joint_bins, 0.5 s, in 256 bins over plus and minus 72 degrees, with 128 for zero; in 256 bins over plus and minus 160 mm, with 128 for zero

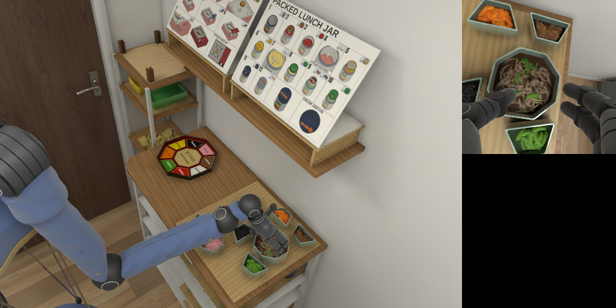R joints 7 7 45 107 -3 -93 67, 583 -739 116, 28 -28 -92, -35 -92 17, 68, tips 0 -46 177, 15 45 178, -15 44 178. Torso joints 931. Base. Camera -258 -966 1369, 65 32 -69, 48 -88 4

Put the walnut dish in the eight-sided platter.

145 137 133 105 100 115 88 114 128 128 128 128 128 128 128 128 128 128 128 128 128
